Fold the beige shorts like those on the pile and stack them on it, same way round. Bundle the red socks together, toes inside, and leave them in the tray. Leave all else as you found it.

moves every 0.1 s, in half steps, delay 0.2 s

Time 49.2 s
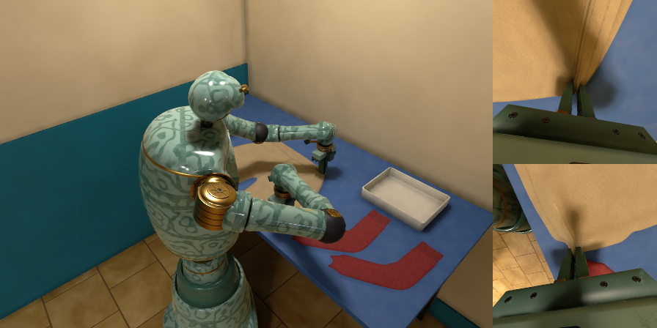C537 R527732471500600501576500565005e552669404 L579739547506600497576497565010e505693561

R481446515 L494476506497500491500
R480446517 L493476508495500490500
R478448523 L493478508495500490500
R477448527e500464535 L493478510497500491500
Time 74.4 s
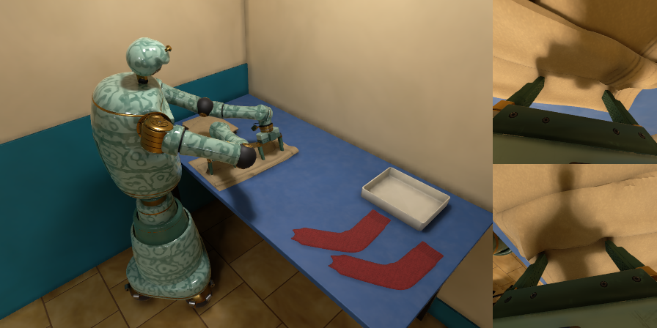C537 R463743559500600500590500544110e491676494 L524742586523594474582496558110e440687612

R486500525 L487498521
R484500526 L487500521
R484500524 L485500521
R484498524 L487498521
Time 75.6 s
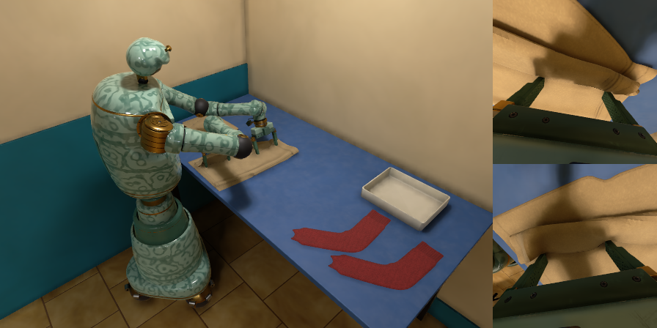C537 R455743573500600500590500544110e488676510 L517742598523594474582496558110e433693623

hold
hold
R491500514 L492498512
R484498526 L487498523
R477498533 L482498530
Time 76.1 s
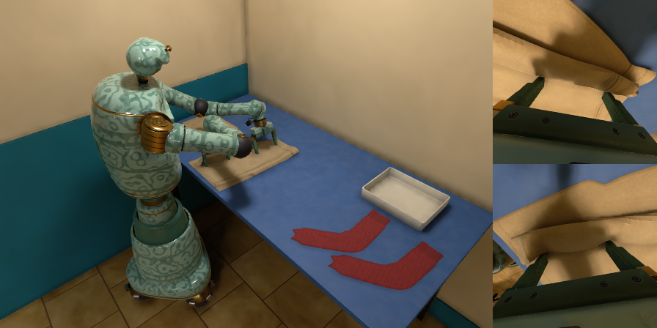C537 R455743574500600500590500544110e487676511 L516742598522594474582496558110e432693623

R477498533 L481496528
R478498531 L482496526
R480496531 L481498528
R479496533 L483496528
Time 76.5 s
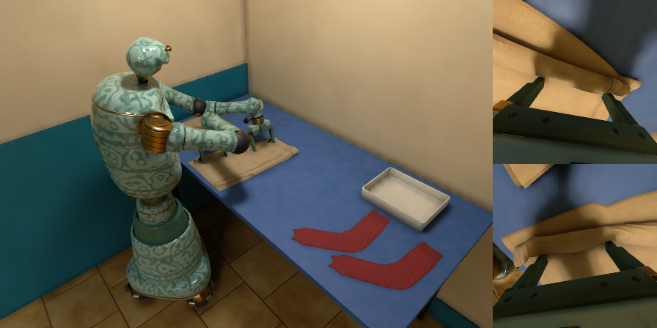C537 R450742581500600500590500544110e484676519 L513741604523594474582496558110e428695628

R479496533 L484496526
R477498533 L482498526
R479498533 L481498528
R479496533e479506529 L481496528
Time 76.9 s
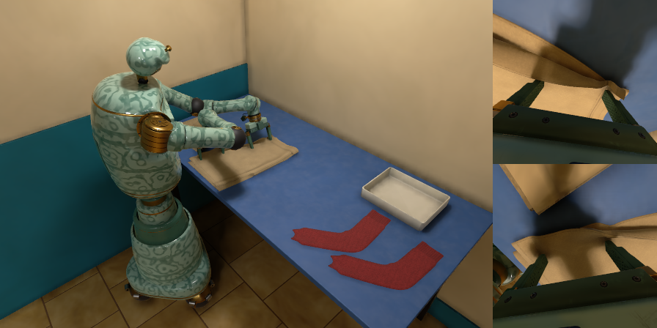C537 R446742588500600500590500544110e481676526 L509741610523594474582496558110e425696632

R480494531 L483496528
R479492529 L483496528
R479488527 L481496528
R480480525 L482496526
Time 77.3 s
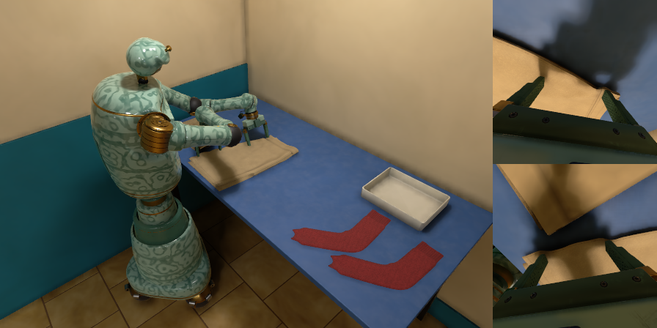C537 R442741594500600499590501544110e477677531 L506740616523594474582496558110e422697636

R482472524 L482494524
R486468517 L482490526
R493468508 L481486528
R498470501 L484480526
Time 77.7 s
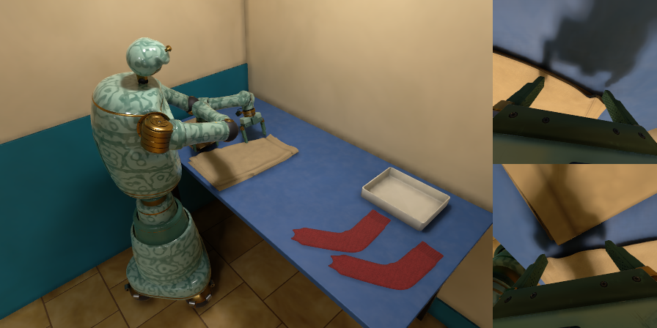C537 R439737599500600500590500544110e474674536 L502739621523594474582496558110e418697640

R500470500 L485478521
R499468498 L489476515
R499468498 L493476508502502501500
R501468496 L497474503503502503500
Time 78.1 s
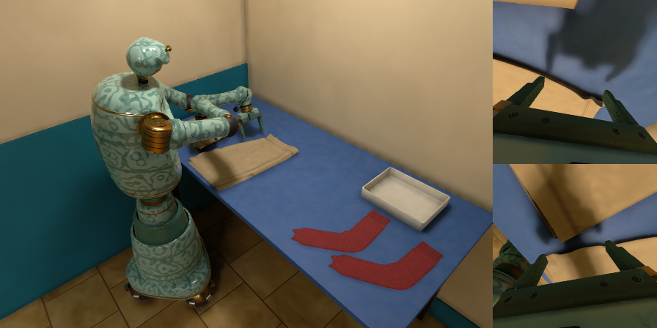C537 R438730600500600500590500544110e474670538 L499736626523594474582496558110e415697644

R502466494 L500474500505500506500
R502466494 L500474500505500506500
R500466492 L500472500505500504500
R501466490 L498470499505500504500
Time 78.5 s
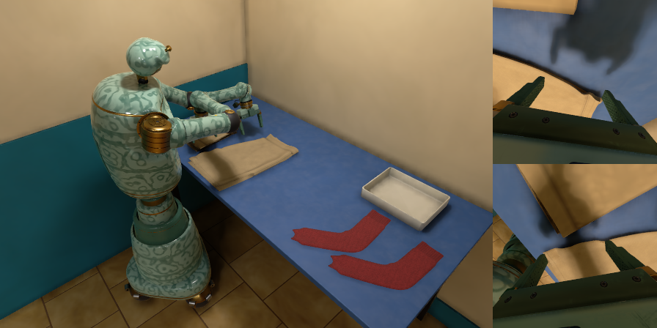C537 R438723599500600500590500544110e476665538 L499730627520595476582497557110e416694646

R504464489 L500468500505500504500
R504464487e511480491 L501470498505500506500
R507464483 L501468496505500506500
R508462481 L501466496505502504500
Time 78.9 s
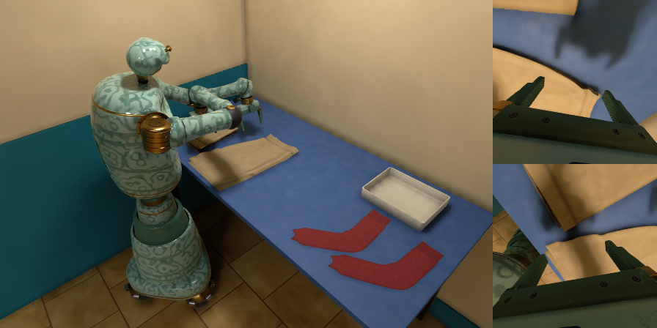C537 R439715597500600500590500544110e479659536 L499724627517597480582497557110e420689647

R508462480 L503464497505502504500
R510460476 L504462495505500504500
R511460472 L504462493505500506500
R514460469 L504460493505500506500
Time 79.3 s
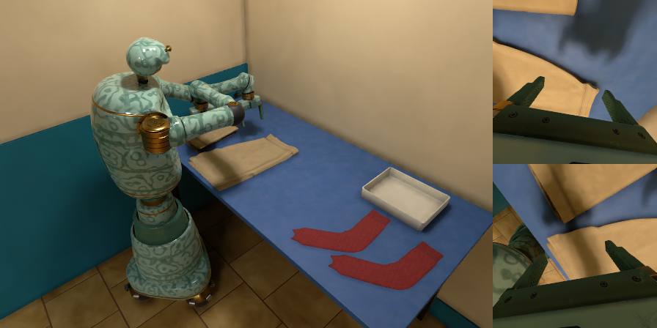C537 R440708593500600500590500544110e481654534 L499717627514598483583497556110e422685647

R514462469 L505462491505500504500
R510474480 L504474493
hold
hold
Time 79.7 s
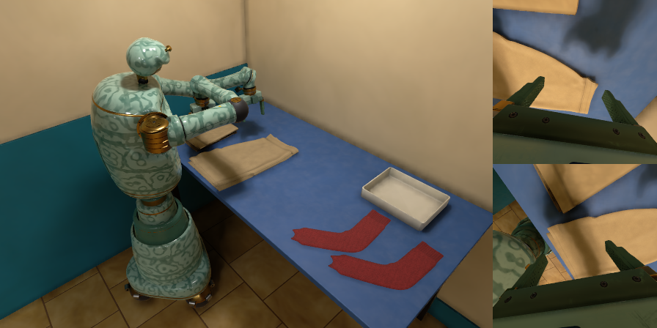C537 R444700587500600500590500544110e485647528 L500709625512598487582498557110e427678647

R498500499
hold
B502493506
B505481515
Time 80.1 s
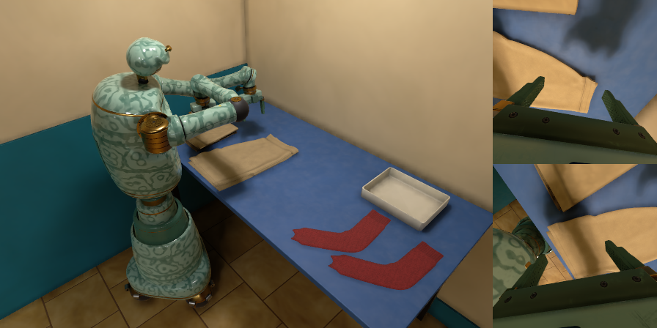C537 R443700587500600500590500544110e485646528 L500709625512598487582498557110e427678647

B509467526
B513456534
B516447542
B518442546
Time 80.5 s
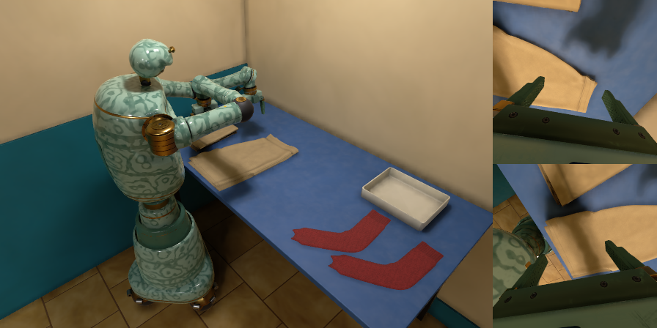C537 R447700582500600500587500549110e490646526 L501709624512598487579498561110e427678643

B519440549
B518441547
B516446543
B514454536
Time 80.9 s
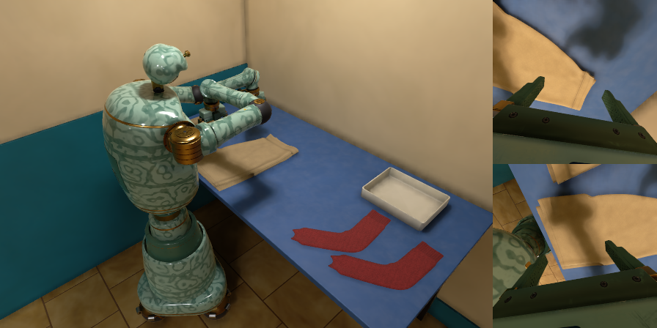C537 R457700572500600500580500560110e507646522 L505709620514598489571498571110e429678630

B510465528
B506478518
hold
hold
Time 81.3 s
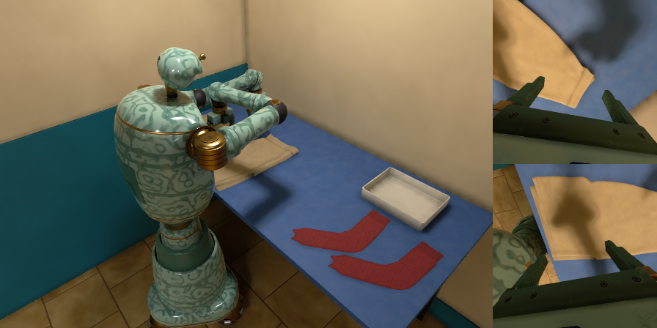C537 R465700565500600500573500568110e522646521 L509710618515599491563498578110e431678618

hold
hold
hold
hold
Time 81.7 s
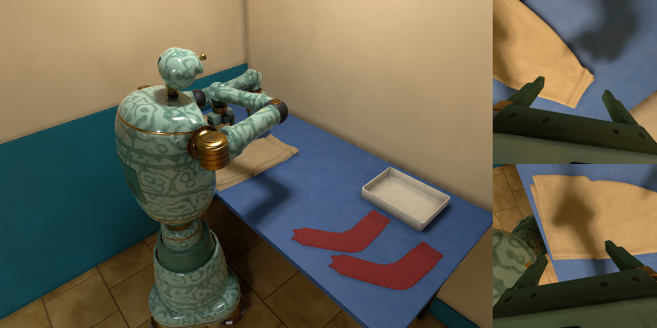C537 R465700565500600500573500568110e522646521 L509709618515598491563498578110e432678618

hold
R516500501500502500460 L502502499500502500460
R534500504500502500460 L504506499502502501460
R548502506500504500460 L507508498501502502461
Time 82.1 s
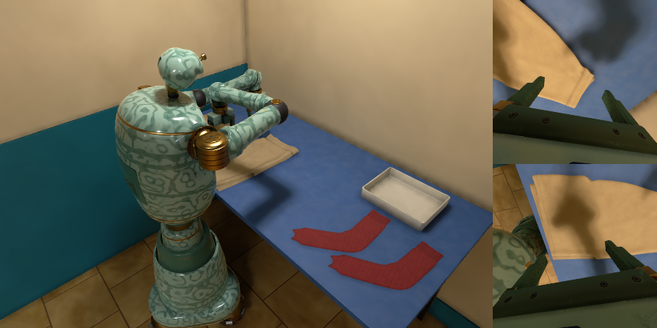C537 R465700565500600500573500568110e522646521 L509709618515598491563498578105e432678618

R552502508500504500479 L506510500501504502500
R558504507500504500500 L508510500
R562504509500504500500 L509512499502504501500
R567506512501504498500 L509512499501504502500
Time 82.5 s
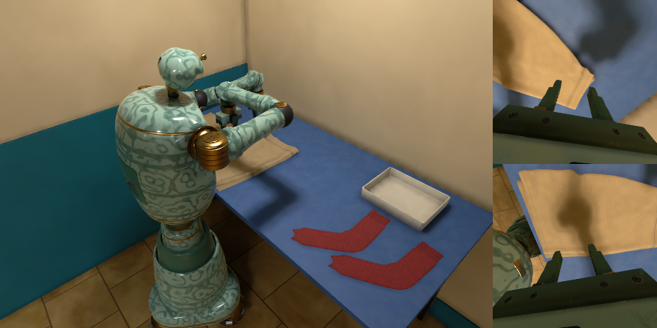C537 R477701567499600500575501566050e527648515 L510712618513599491565498576050e434679617

R571508513501504498500e520520475 L511514499501506502500
R575512515500506500500 L511514499501506502500
R577514515500506500500 L511514499503506503500
R576516517501506498500 L513514500
